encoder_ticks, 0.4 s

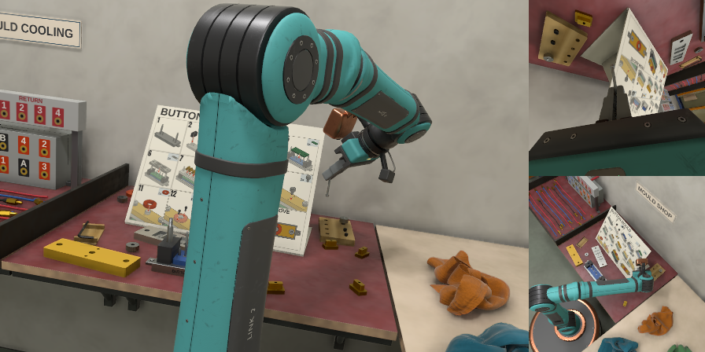R joints 7 -4 107 46 76 -94, 646 85 194, 17 69 -71, -97 25 1, 3. Base. Camera -396 -253 444, 87 42 -24, 46 -88 11
2129,2003,3267,2576,2910,974,3,0,0,2048

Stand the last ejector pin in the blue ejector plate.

2068,1803,3462,2534,2663,1253,0,0,0,2048
